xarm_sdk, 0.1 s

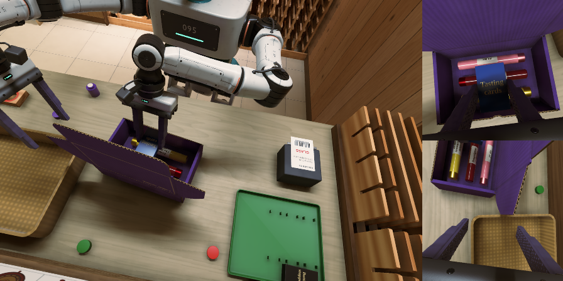R 616 -203 1042, 18 27 -94, 98 -1 19, 95. L 528 29 984, 32 1 -95, 1 -100 0, 55. Base. Camera 770 248 1555, -47 -9 -88, -32 94 8
right.set_servo_cartesian([615.8, -203.4, 1041.8, 168.7, -15.6, 92.7])
right.set_gripper_position(628)
left.set_servo_cartesian([527.5, 29.3, 984.0, -179.8, -18.9, 0.5])
left.set_gripper_position(365)
base.move(0.0, 0.0, 0.0)

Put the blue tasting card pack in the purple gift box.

right.set_servo_cartesian([616.0, -203.2, 1041.7, 168.7, -15.7, 92.7])
left.set_servo_cartesian([537.9, -16.3, 957.6, -179.9, -19.3, 0.1])
left.set_gripper_position(298)
base.move(0.1, 0.0, 0.0)
